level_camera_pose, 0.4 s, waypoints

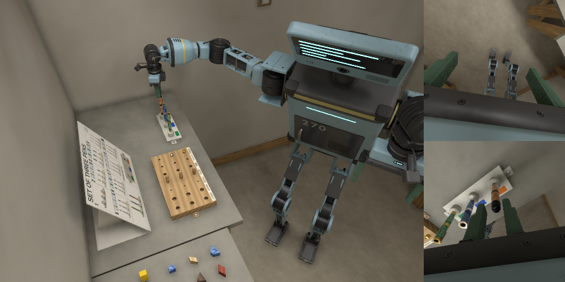R -281 822 1229, 0 100 0, -1 0 100, 26. L 395 576 444, 0 100 0, -85 0 53, 110. Base. Camera 988, -1 68 73, 100 2 0
R430705557500600500499500600026 L599644361500600500415500553110 B500500500

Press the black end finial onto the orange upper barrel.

R430702557500600500499500600026
